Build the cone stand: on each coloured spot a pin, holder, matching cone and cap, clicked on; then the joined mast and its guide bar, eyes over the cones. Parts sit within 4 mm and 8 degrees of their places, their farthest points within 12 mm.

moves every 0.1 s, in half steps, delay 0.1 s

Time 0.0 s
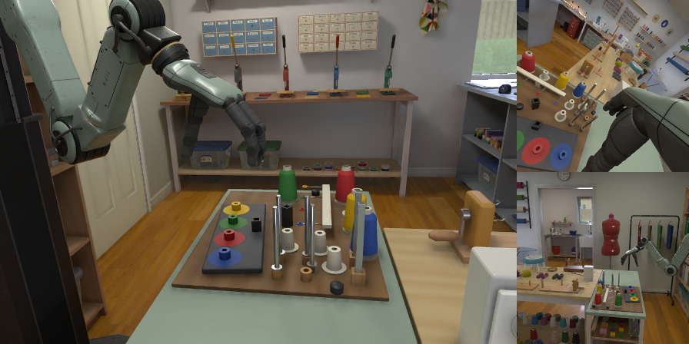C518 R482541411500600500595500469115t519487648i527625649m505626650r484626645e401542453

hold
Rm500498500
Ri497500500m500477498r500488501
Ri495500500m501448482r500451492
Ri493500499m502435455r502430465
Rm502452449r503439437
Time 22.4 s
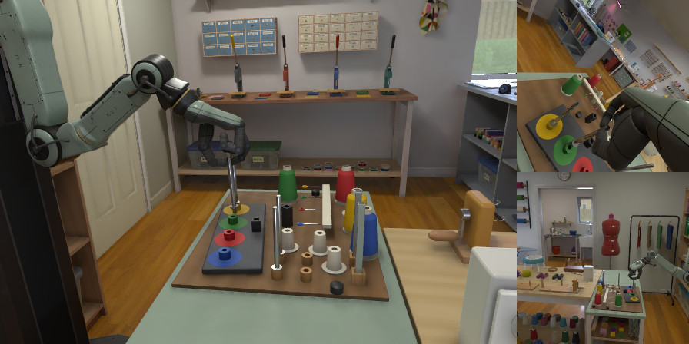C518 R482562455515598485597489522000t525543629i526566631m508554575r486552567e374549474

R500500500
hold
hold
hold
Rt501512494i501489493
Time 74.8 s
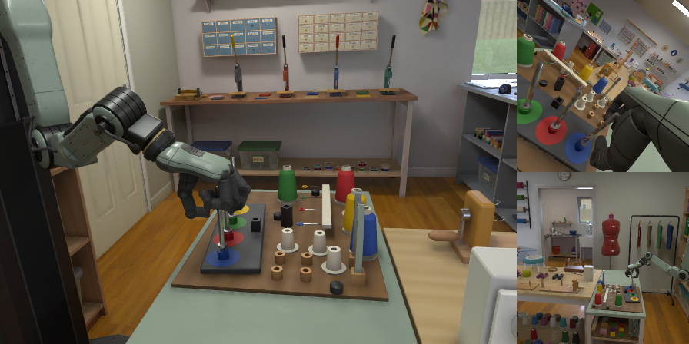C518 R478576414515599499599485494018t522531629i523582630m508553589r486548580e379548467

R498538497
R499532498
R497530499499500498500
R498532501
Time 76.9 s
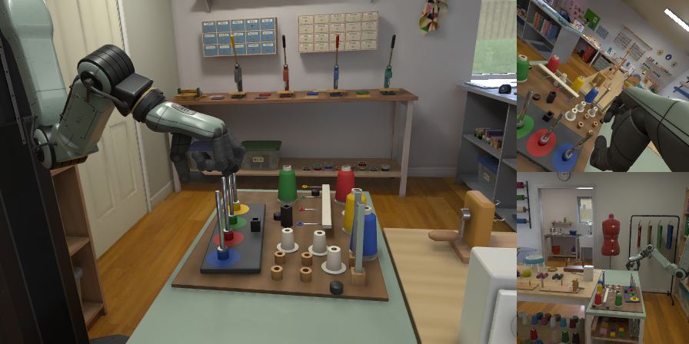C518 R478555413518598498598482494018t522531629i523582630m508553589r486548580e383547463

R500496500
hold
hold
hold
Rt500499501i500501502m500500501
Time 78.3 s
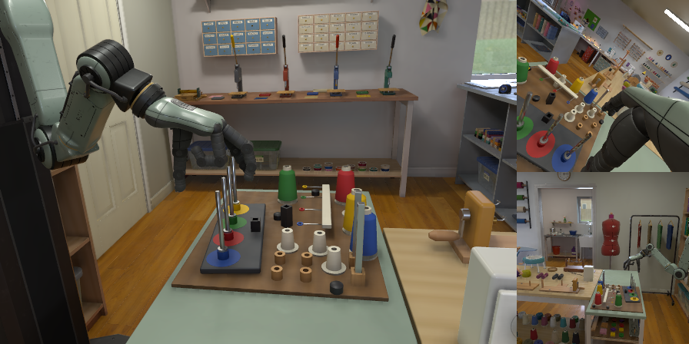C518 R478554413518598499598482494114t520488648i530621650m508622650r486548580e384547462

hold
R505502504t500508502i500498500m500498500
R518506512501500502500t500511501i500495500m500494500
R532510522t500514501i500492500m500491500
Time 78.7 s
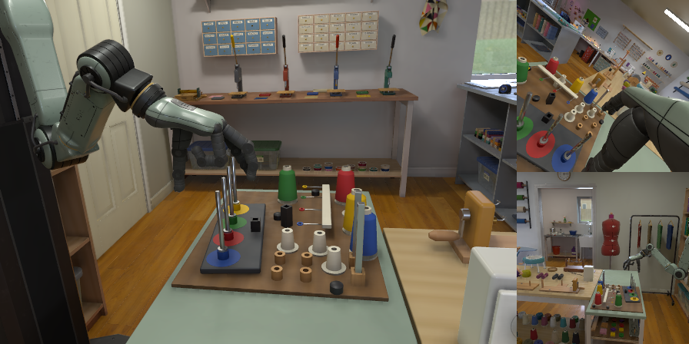C518 R478554414518598499598482494115t520488648i531622650m508625650r486548580e384547462

R545514530499500503500t500512500i501495498m500489500
R551514533t500511500m500489500
R553514534t500510500i500496499m500489500
R551516535501500502500t500511500i500493500m500489500
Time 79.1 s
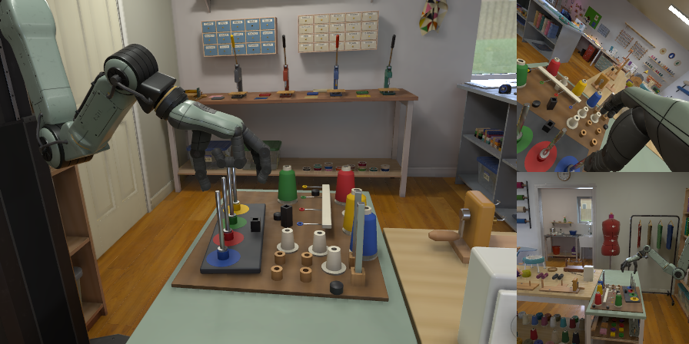C518 R487557419515599499599485494089t520504649i531612650m508613650r486548580e388546462

R551516535t500511500i500490500m500489500
R553516534500500500500t500510500i500489500m500489500
R553516534500500500500t500509500i500489500m500489500
R551516535499500503500t500508500i500489500m500489500
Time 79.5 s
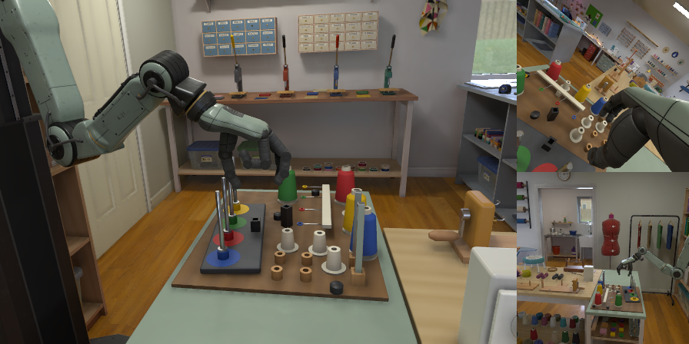C518 R498560427514599499599486494064t520517649i531602650m508599650r486548580e393546463

R551514535t500508500i500489500m500489500
R553516534t500507500i500489500m500495500
R550516534501500502500t500502500i500495500m500495500
R550514534t500502500i500495500m500497500
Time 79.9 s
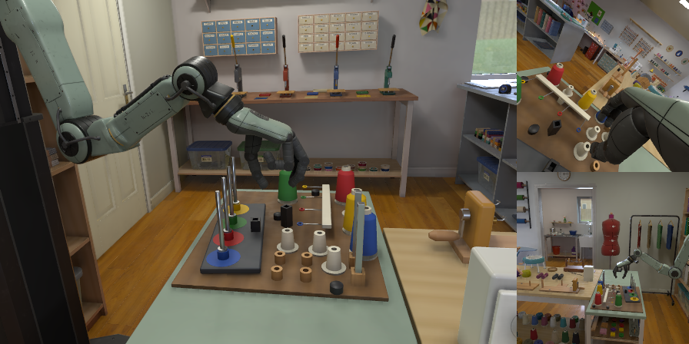C518 R509564435512599499599488494041t520527649i531588650m508587650r486548580e399544463

R553516534t500502499i500498499m500497499
R553516534500500500500t499500500i500499500m500499500
R551516535501500502500t500501500i500499500m500499500
R551516535t500504500i500497500m500498500r500500499
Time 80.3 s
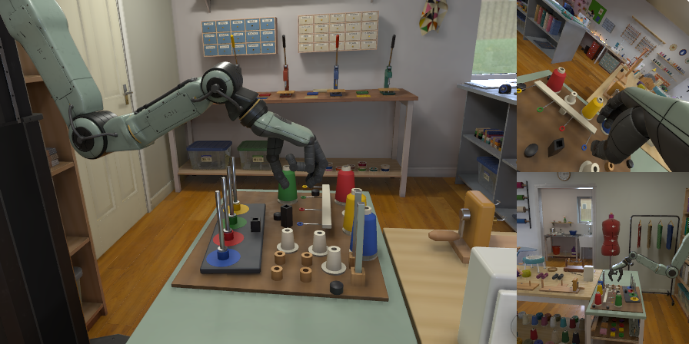C518 R521568443510599499599490494035t520529648i531583650m508584649r486548580e406542464

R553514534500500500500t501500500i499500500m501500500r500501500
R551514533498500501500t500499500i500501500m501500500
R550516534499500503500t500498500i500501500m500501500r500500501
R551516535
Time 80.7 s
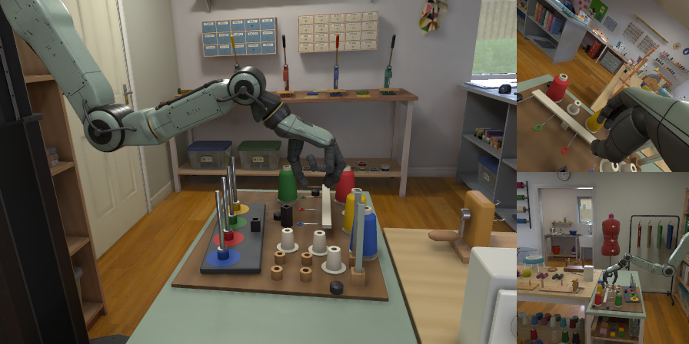C518 R532571451509600499599491494034t520530649i530583650m509583650r486549579e415538466

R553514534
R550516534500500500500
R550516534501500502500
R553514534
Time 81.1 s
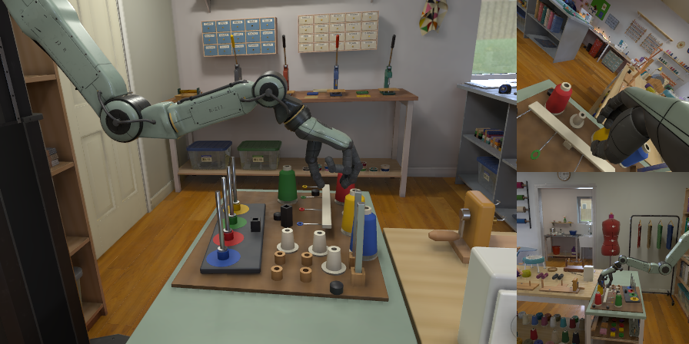C518 R543575459507600500600493494035t520529649i531583650m508583650r486548580e424533468

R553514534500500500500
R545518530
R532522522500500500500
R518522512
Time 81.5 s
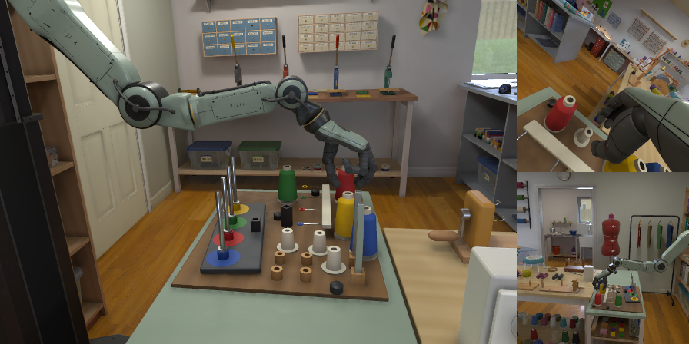C518 R554579467505600500600495494035t520529649i531583650m508583650r486548580e434526470

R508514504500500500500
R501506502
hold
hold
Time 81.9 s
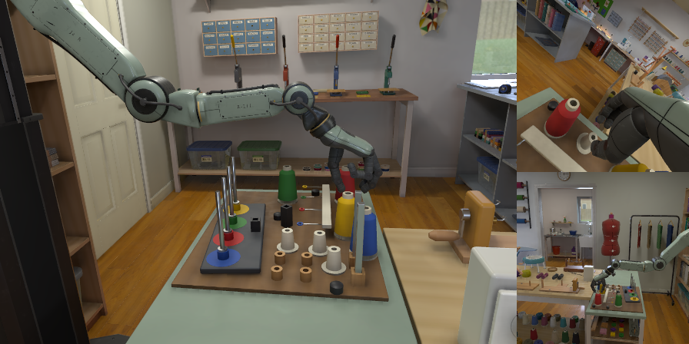C518 R556582468505600500600495494035t520529649i531583650m508583650r486548580e437524471

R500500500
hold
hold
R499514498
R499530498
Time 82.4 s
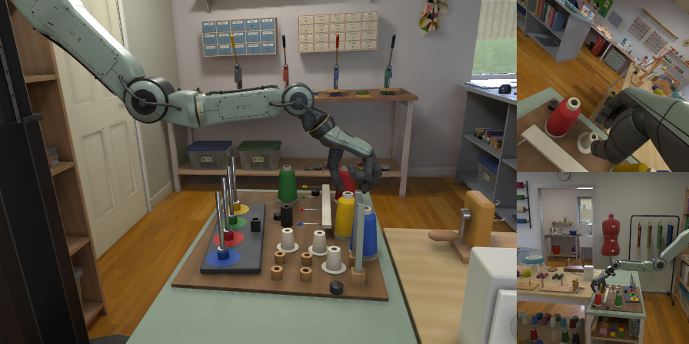C518 R556582468505600500600495494035t520529649i531583650m508583650r486548580e437524471

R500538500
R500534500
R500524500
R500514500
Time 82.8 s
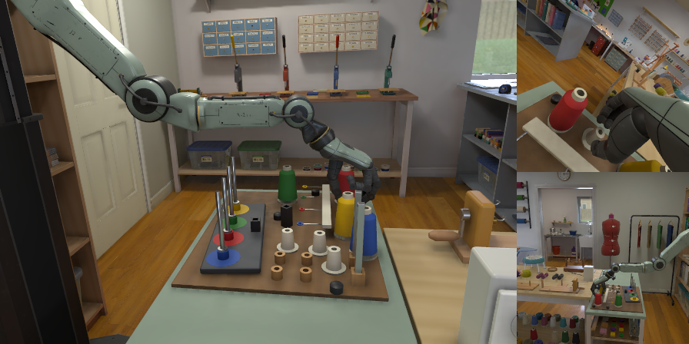C518 R556590468505600500600495494035t520529649i531583650m508583650r486548580e438523471

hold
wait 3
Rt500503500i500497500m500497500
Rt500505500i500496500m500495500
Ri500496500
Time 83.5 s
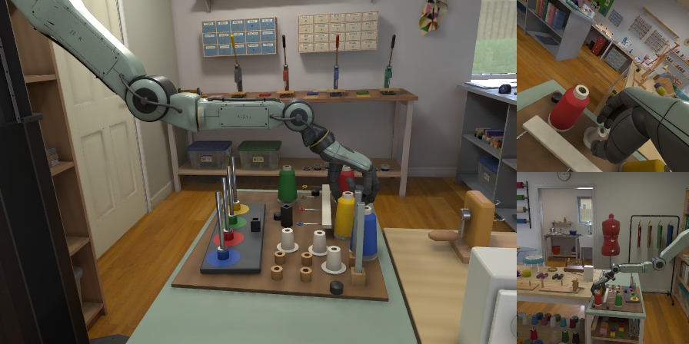C518 R556591468505600500600495494034t520529649i531583650m508583650r486548580e438523471

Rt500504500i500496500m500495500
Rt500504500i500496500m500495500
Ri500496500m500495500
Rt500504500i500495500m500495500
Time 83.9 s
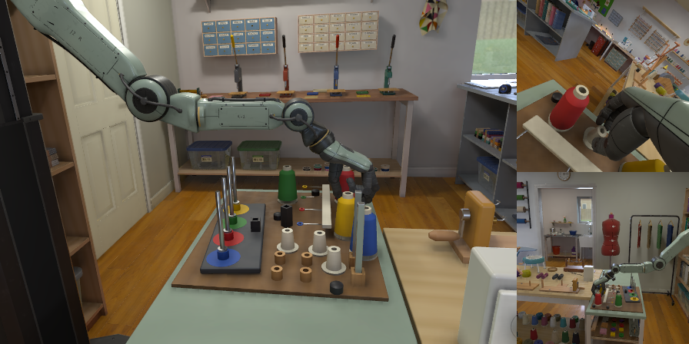C518 R556591468505600500600495494023t520535649i531577650m508576650r486548580e438523471

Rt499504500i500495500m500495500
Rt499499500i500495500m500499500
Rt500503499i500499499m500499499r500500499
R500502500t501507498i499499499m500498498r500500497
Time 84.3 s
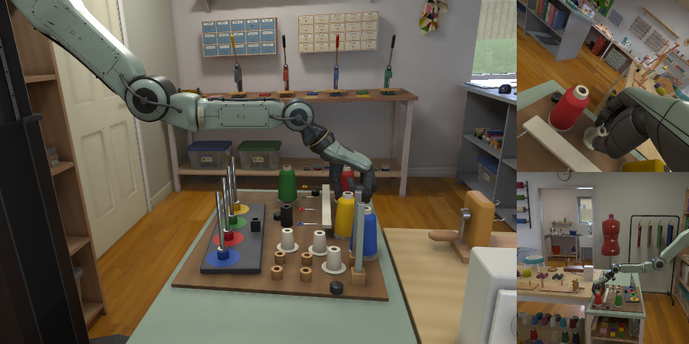C518 R556591468505600500600495494017t519536649i531573650m508573650r486548580e438523471

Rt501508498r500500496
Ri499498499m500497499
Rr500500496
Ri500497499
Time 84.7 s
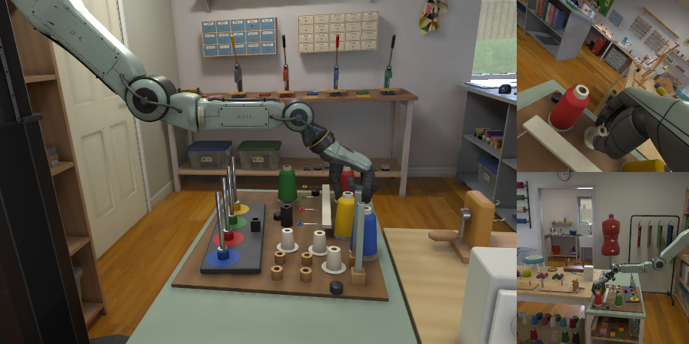C518 R556591468505600500600495494017t520538648i530574650m508573649r487548576e438523471

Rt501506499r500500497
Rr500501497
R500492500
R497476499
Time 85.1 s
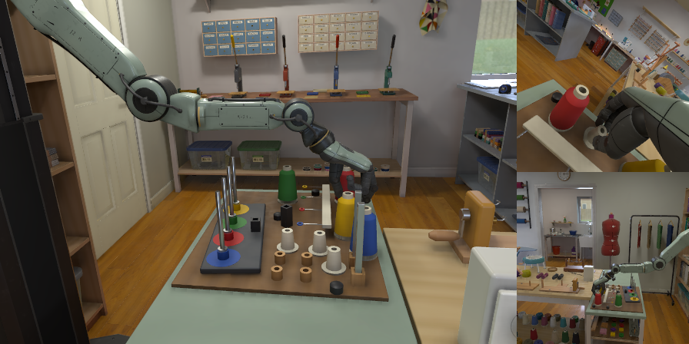C518 R556591468505600500600495494016t520538649i531574649m508573650r487549573e438523471

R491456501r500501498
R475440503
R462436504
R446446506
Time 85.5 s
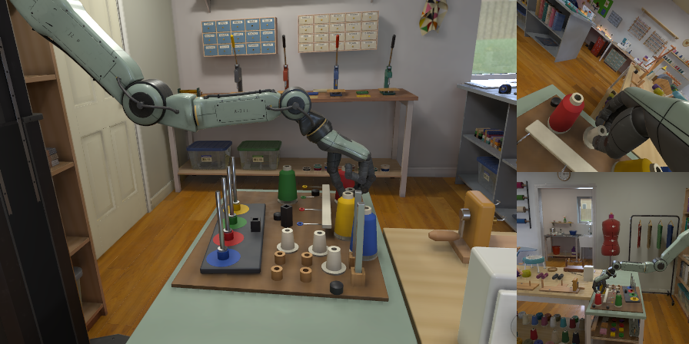C518 R554583468505600500600495494016t520538649i531574649m508573650r486550570e434526471

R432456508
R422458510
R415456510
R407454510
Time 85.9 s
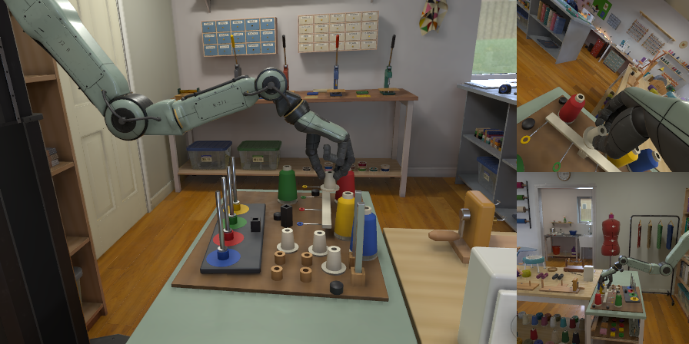C518 R540572470506600500600494494016t520538649i531574649m508573650r486550570e422535472

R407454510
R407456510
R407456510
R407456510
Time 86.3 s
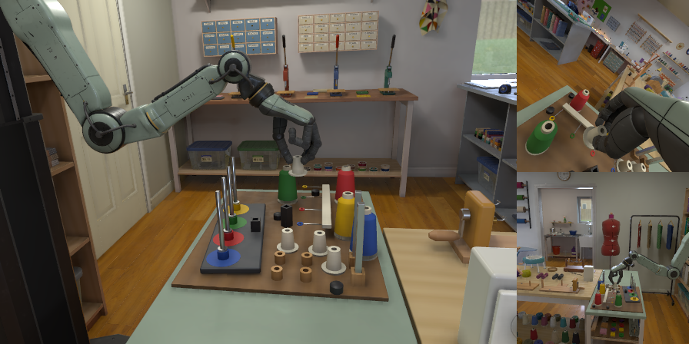C518 R519562471506600500600494494016t520538649i531574649m508573650r486550570e407542473

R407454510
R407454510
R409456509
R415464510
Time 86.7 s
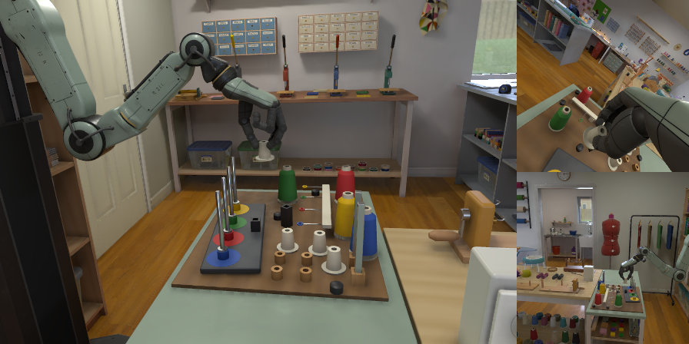C518 R499551473506600500600494494016t520538649i531574649m508573650r486550570e395546474

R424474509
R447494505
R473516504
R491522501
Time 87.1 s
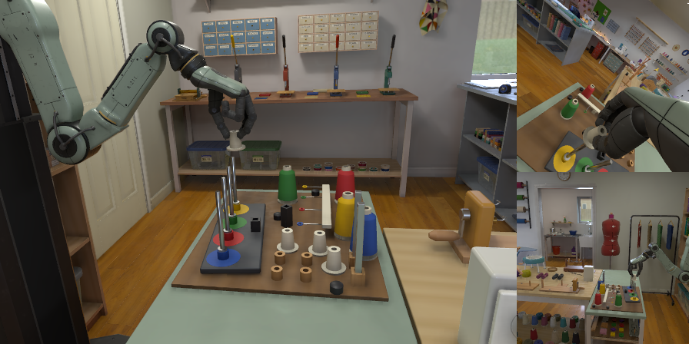C518 R483546474506600500600494494016t520538649i531574649m508573650r486550570e385548475

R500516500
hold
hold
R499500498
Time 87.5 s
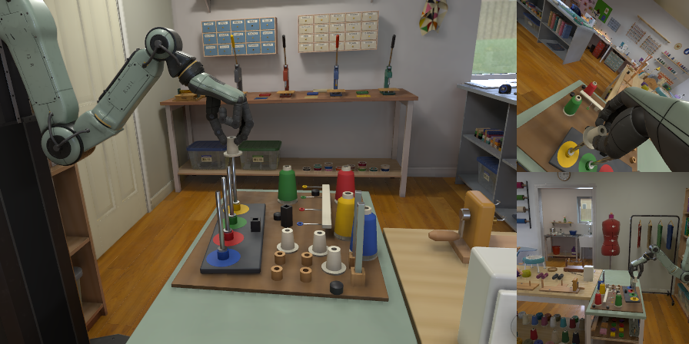C518 R482549475505600500600495494016t520538649i531574649m508573650r486550570e382548475

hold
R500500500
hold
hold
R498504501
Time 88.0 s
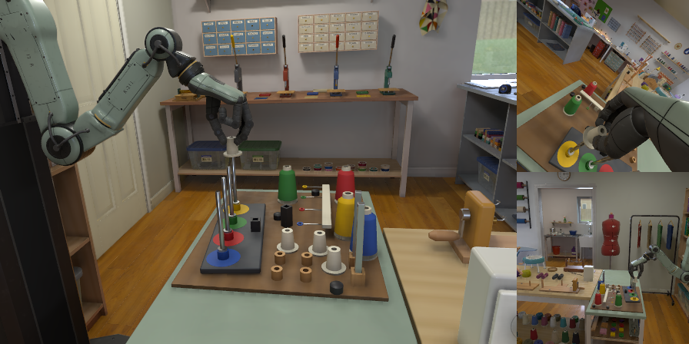C518 R482549474505600500600495494016t520538649i531574649m508573650r486550570e382548475

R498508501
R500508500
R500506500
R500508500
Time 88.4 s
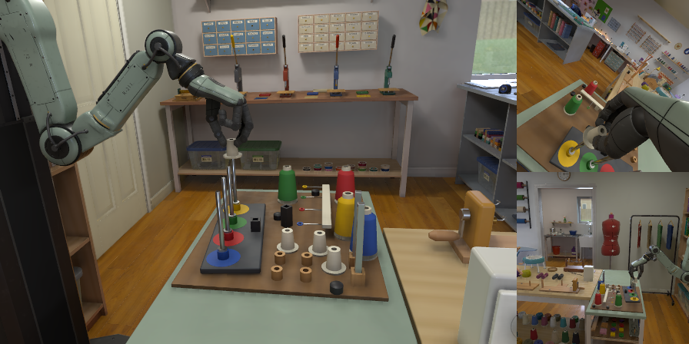C518 R482551475505600500600495494016t520538649i531574649m508573650r486550570e381548475

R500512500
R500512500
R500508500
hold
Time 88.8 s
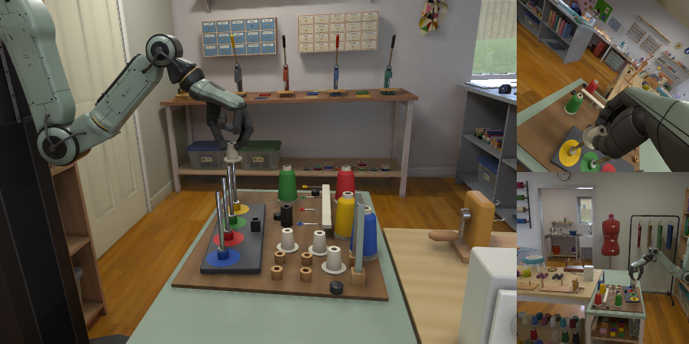C518 R482553475505600500600495494016t520538649i531574649m508573650r486550570e380548475

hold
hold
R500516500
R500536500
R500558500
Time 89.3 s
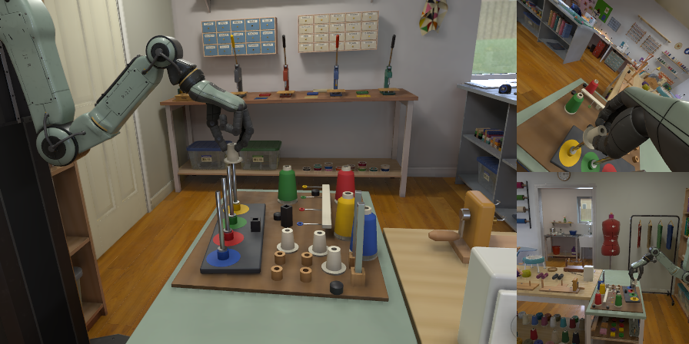C518 R482554475505600500600495494016t520538649i531574649m508573650r486550570e378548475

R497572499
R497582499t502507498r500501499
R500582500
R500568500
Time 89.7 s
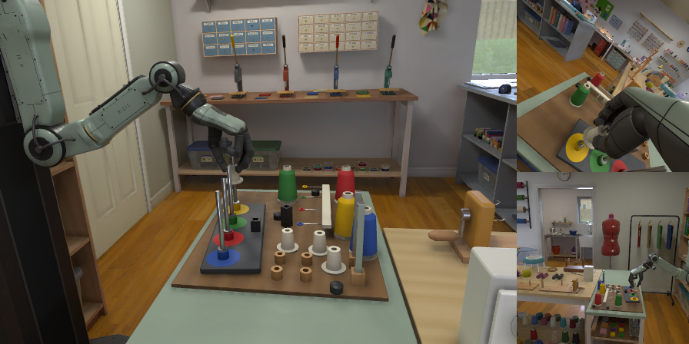C518 R482570475505600500600495494016t520538649i531574650m508573650r486550569e370549475

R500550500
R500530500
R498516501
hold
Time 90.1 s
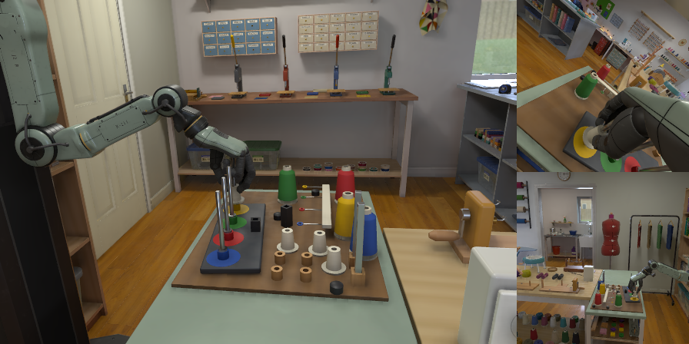C518 R482581475505600500600495494016t521538648i531574650m508573650r486551569e366549476

hold
Rt500504499i500498500
Rt500501500i500499500m500499500
Rt500499500i500501500m500501500
hold
Rt500499500i500501500m500501500
Rt500499500i500501500m500501500
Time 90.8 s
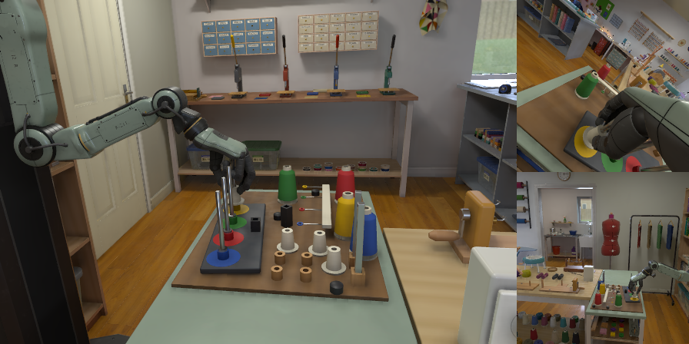C518 R481582475505600500600495494019t521536649i531575650m508574650r486551569e365549476

Rt500497500i500503500m500504500
Rt500493500i500507500m500510500r500499503
Rt499494500r500499506
Rm500505500r500497508
Ri500502500r500499506
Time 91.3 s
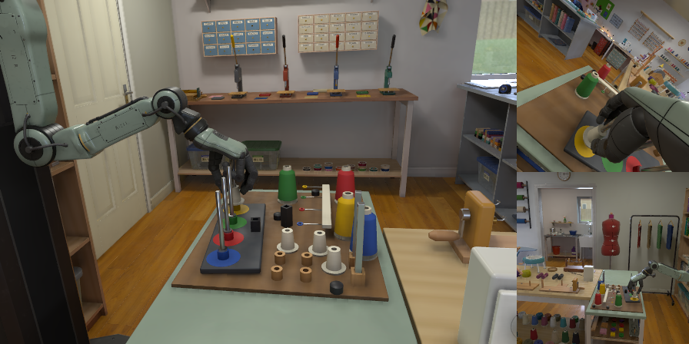C518 R481582475505600500600495494033t520530649i531582650m508583650r487550573e365549476

Rr500499505
R502496499
R502482499
R500464500
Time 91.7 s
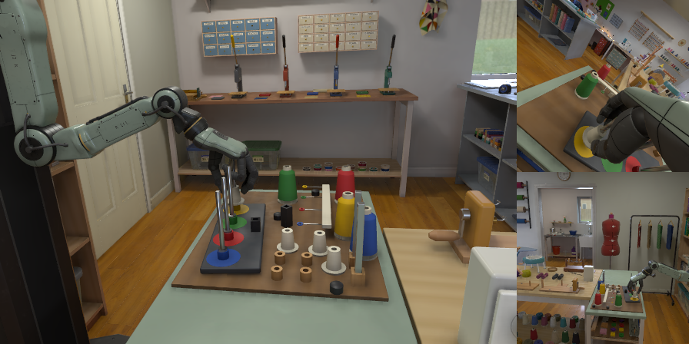C518 R482581475505600500600495494034t520530649i531583650m508583650r487549579e365549476

R500438500
R500416500
R501402497
R505398494
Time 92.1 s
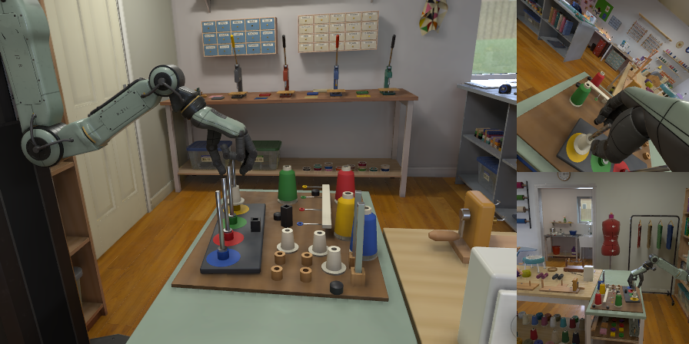C518 R482566475506600500600494494034t520530649i531583650m508583650r487549579e370549475

R520406479
R536424461500502500500
R552466442501506502500
R563510430501508502500
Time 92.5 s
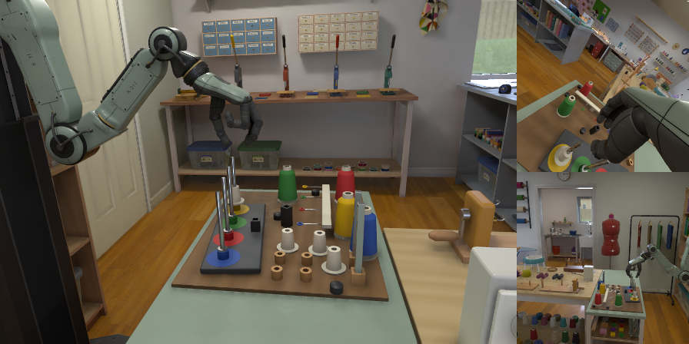C518 R487548469506600500600494492034t520530649i531583650m508583650r487549579e385548474

R565536429500506500500
R562548431499506498500
R561552434499508498500
R563554433499508498500
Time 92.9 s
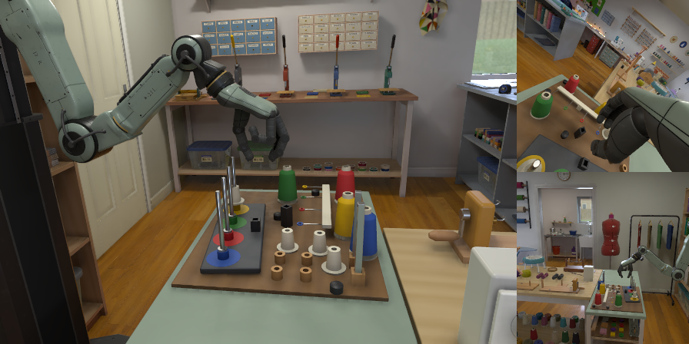C518 R502556453504600500599496487034t520530649i531583650m508583650r487549579e396545470

R562554431499508498500
R562554431498506497500
R560554432498506497500
R560554435499508498500
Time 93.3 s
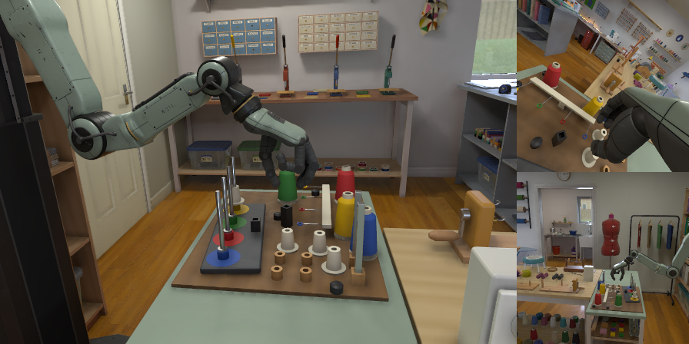C518 R516568439504600500598496482034t520530649i531583650m508583650r487549579e404542465

R556550440499506498500
R547544448498506497500
R532538466
R516532481
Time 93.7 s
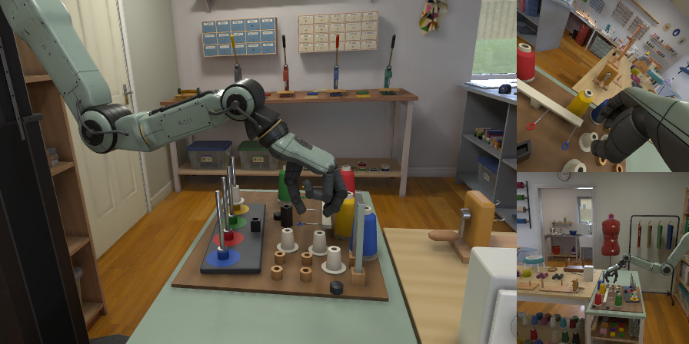C518 R527578426504600500597496478034t520530649i531583650m508583650r487549579e414537459

R505522494
R500512500
hold
R501502502
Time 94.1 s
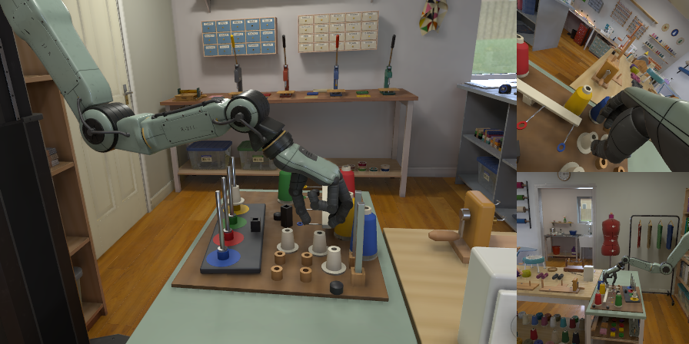C518 R528582425505600499597495478034t520530649i531583650m508583650r487549579e415537458

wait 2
R500500500
hold
R500502500
R499514498
R497528499500502500500
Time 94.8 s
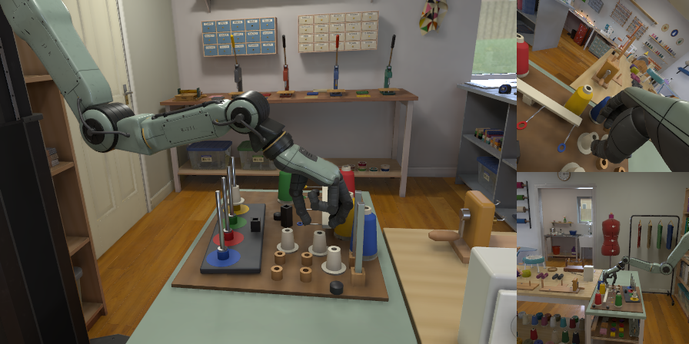C518 R529583425506600499597494478034t520530649i531583650m508583650r487549579e415537458

R497536499
R500534500
R500526500
R500514500
